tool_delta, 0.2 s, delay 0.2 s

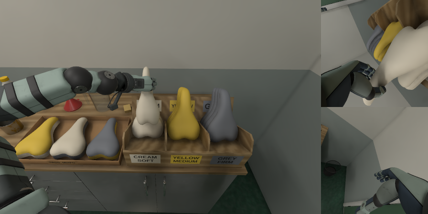R 532 207 117, 1 100 0, 74 -1 67, 81, tips 13 -10 103, 18 89 104, 3 90 105, -11 90 102. L -59 327 508, 4 50 87, -100 -2 5, 31, tips 13 -18 104, 17 -62 105, 3 -60 104, -10 -59 101. Base. Head 23 41. Camera 1548, 0 66 75, 100 0 0

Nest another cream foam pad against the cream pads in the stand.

R500499500500500500500 L569499511498498502484t499480495i500514498m501508499r500502500 B500500500
